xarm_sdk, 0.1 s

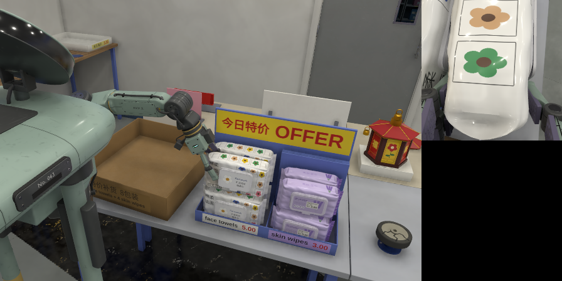R 552 -305 949, 11 -48 -87, -99 -13 -6, 67. Base. Camera -355 -568 1570, 84 26 -48, 31 -95 3
arm.set_servo_cartesian([552.1, -305.3, 949.4, -176.3, -29.0, -84.3])
arm.set_gripper_position(473)
base.move(0.0, 0.0, 0.0)

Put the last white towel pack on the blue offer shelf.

arm.set_servo_cartesian([551.5, -306.1, 968.4, -176.5, -29.3, -84.2])
arm.set_gripper_position(519)
base.move(-0.1, 0.1, 0.0)
